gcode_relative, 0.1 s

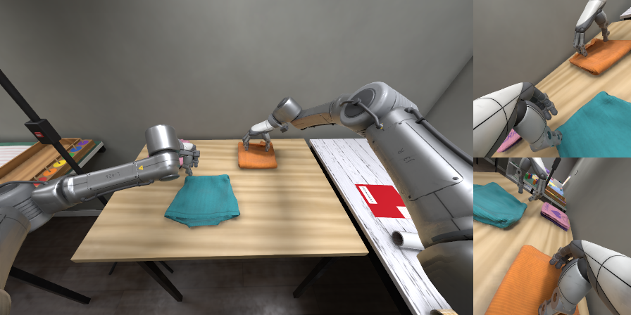R 789 -117 64, 0 0 -100, 26 97 0, 77, tips 11 4 135, 25 98 136, 6 98 136, -11 99 131. L 628 158 94, 0 0 -100, -100 9 0, 30, tips 15 -27 134, 24 -74 135, 6 -73 135, -11 -74 131. Base. Camera 142 -2 559, 76 -2 -65, -3 -100 0

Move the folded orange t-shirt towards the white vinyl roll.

T1 G91 G1 X0.6 Y0.6 Z-8.4 A-0.2 B-0.5 C0.2 S84.6
T1 M100 (thumb) 0.7 2.3 0.0
T1 M100 (index) 0.0 -2.0 0.0
T1 M100 (middle) 0.0 -2.0 0.0
T1 M100 (ring) 0.0 -2.0 0.0
T2 G91 G1 X0.0 Y0.0 Z0.0 A0.0 B0.0 C0.0 S30.3
